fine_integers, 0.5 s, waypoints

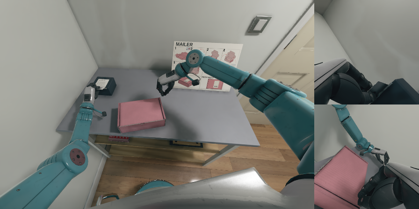R 535 -129 150, 2 9 -100, 21 97 10, 0, tips 15 41 124, 21 51 126, 4 49 125. L 718 248 87, 90 -12 -42, -42 6 -91, 0, tips 15 -40 124, 22 -50 126, 4 -52 125. Base. Camera 135 -15 580, 61 -12 -78, -19 -98 0
53535,-12905,15023,3314,31122,1499,0,1456,4092,12432,2125,5084,12551,395,4918,12517,71817,24837,8674,-14348,16427,-10466,0,1538,-3979,12420,2213,-5041,12573,414,-5195,12494,0,0,0

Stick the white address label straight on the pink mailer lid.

53477,-12904,15082,3312,31113,1499,29,1571,4472,12333,2059,4860,12458,406,4906,12486,71669,24826,14482,-14350,16430,-10477,0,1618,-5157,12009,2039,-4045,12219,440,-4869,12333,-13,2,2
